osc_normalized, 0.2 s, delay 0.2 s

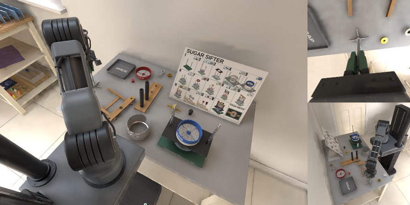R 446 400 136, 0 0 -100, -100 -5 0, 8. Base. Camera -36 -217 741, 57 25 -78, 45 -89 5

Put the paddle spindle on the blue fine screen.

[0.003, -0.021, 0.080, 0.000, 0.000, 0.000, 1.00, 0.000, 0.000, 0.000]
